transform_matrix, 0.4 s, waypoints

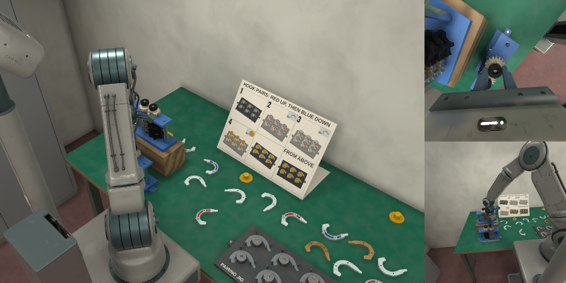R 340 370 988, 0 0 -100, -80 -60 0, 29. Base. Camera -274 -589 1971, 55 51 -66, 68 -74 -1
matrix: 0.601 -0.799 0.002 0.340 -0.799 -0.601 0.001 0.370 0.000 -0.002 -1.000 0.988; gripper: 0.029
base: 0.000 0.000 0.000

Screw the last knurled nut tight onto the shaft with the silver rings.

matrix: -0.354 -0.935 0.004 0.340 -0.935 0.354 0.000 0.370 -0.001 -0.004 -1.000 0.986; gripper: 0.023
